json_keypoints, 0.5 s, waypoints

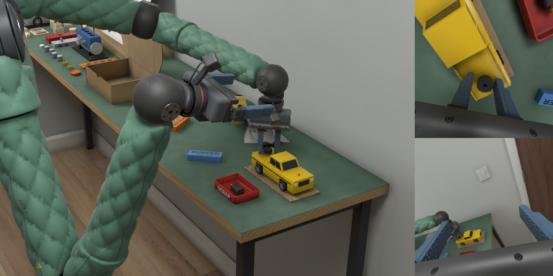R 537 -465 442, 92 33 -20, 29 -93 -21, 110. L 793 -11 68, -1 0 -100, -87 49 1, 33. Base. Camera 71 -1605 935, 29 85 -43, 95 -32 0
{"right": {"points": [425.8, -504.1, 465.5, 517.9, -404.0, 455.1, 555.2, -525.5, 427.9]}, "left": {"points": [793.5, -11.0, 188.0, 769.7, 2.4, 68.2, 815.6, -23.4, 67.7]}, "base": [0.0, 0.0, 0.000]}

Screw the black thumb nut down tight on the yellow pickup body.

{"right": {"points": [425.8, -503.9, 465.6, 517.9, -403.8, 455.1, 555.2, -525.3, 428.0]}, "left": {"points": [792.6, -11.5, 188.2, 769.8, -24.5, 68.2, 814.6, 3.3, 68.2]}}
